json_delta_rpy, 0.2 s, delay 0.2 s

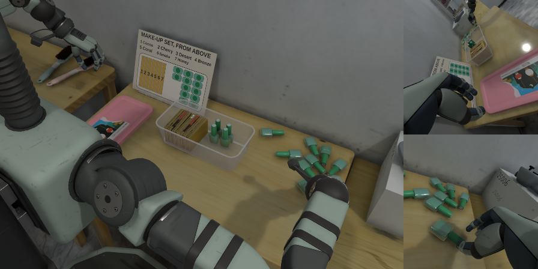R 464 -452 38, 18 32 -93, 88 -48 0, 12, tips 12 22 104, 12 57 105, 5 37 62, -8 34 55. L 398 281 175, 1 0 -100, -47 88 -1, 23, tips 12 -22 104, 18 -57 105, 4 -57 106, -11 -57 102. Base. Camera -146 -520 795, 57 41 -71, 57 -82 -1

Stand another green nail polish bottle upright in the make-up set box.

{"right": {"position": {"x": -0.2, "y": 0.1, "z": -9.4}}, "left": {"grip": 0.29}}
